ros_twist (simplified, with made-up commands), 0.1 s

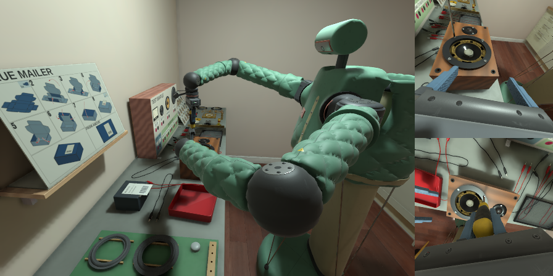R 724 -81 1103, 0 0 -100, 48 -88 0, 29. L 639 103 984, -18 -83 -53, -98 21 0, 110. Base. Camera 495 952 1443, 13 -91 -40, -99 -14 1

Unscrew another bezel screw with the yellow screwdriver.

right_twist: {linear: {x: 0.005, y: -0.001, z: 0.048}, angular: {x: 0.00, y: 0.02, z: 0.18}}
right_gripper: {position: 0.019}
left_twist: {linear: {x: 0.004, y: -0.001, z: -0.002}, angular: {x: 0.00, y: 0.00, z: 0.00}}
left_gripper: {position: 0.110}
cmd_vel: {linear: {x: 0.000, y: 0.000}, angular: {z: 0.00}}
